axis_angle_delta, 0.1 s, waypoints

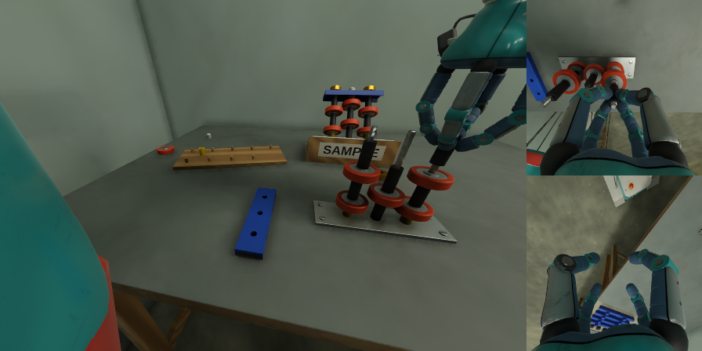R 355 -285 218, 0 0 -100, 94 33 0, 57, tips 0 -35 123, 35 0 123, 0 35 123, -35 0 123. L 455 41 146, -1 0 -100, 98 -20 -1, 10, tips 0 12 122, 12 0 122, 0 -12 122, -11 0 123. Base. Head 44 30. Camera 142 63 215, 62 60 -50, 69 -72 0

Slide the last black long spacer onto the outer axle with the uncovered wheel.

right position: 0.0 0.0 0.0; rotation: -0.38 -0.44 0.81 0.4; gripper: 5.7; thumb: 0.0 0.0 0.0; index: 0.0 0.0 0.0; middle: 0.0 0.0 0.0; ring: 0.0 0.0 0.0
left position: 0.1 0.0 -1.1; rotation: 0.60 -0.22 -0.77 0.6; gripper: 1.5; thumb: 0.0 0.3 0.0; index: 0.3 0.0 0.0; middle: 0.0 -0.3 0.0; ring: -0.3 0.0 0.0
base: -0.1 0.0 0.0
head: -0.5 0.0
